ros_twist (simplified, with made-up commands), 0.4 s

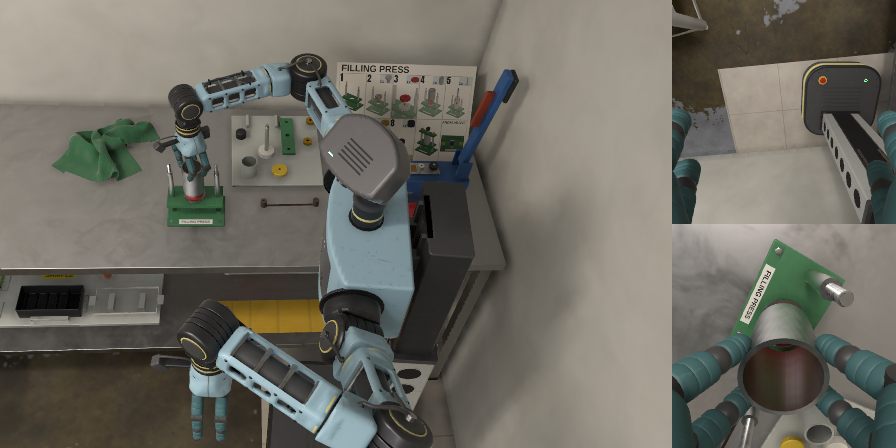R 460 -372 179, 0 -1 -100, 56 -83 0, 37, tips 19 -27 130, 19 27 131, -19 26 131, -19 -27 131. L 303 341 391, 0 0 -100, -1 -100 0, 112, tips 19 66 131, 19 -66 131, -19 -66 131, -19 66 131. Base. Camera 203 808 1450, -7 -63 -78, -99 -1 10

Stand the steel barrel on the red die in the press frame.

right_twist: {linear: {x: -0.002, y: -0.002, z: -0.021}, angular: {x: 0.02, y: 0.00, z: 0.00}}
right_gripper: {position: 0.023}
right_thumb: {thumb_x: 0.000, thumb_y: 0.000, thumb_z: 0.000}
right_index: {index_x: 0.000, index_y: 0.000, index_z: 0.000}
right_middle: {middle_x: 0.000, middle_y: 0.000, middle_z: 0.000}
right_ring: {ring_x: 0.000, ring_y: 0.000, ring_z: 0.000}
left_twist: {linear: {x: 0.000, y: 0.000, z: 0.000}, angular: {x: 0.00, y: 0.00, z: 0.00}}
left_gripper: {position: 0.112}
left_thumb: {thumb_x: 0.000, thumb_y: 0.000, thumb_z: 0.000}
left_index: {index_x: 0.000, index_y: 0.000, index_z: 0.000}
left_middle: {middle_x: 0.000, middle_y: 0.000, middle_z: 0.000}
left_ring: {ring_x: 0.000, ring_y: 0.000, ring_z: 0.000}
cmd_vel: {linear: {x: 0.000, y: 0.000}, angular: {z: 0.000}}
